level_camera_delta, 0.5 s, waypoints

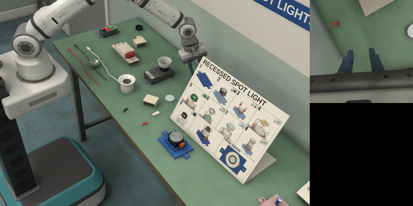R 220 964 1286, 29 96 0, -92 28 -27, 33. Camera 1086, 2 67 74, 100 -4 0

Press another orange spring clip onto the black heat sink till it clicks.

R623512478500506493500
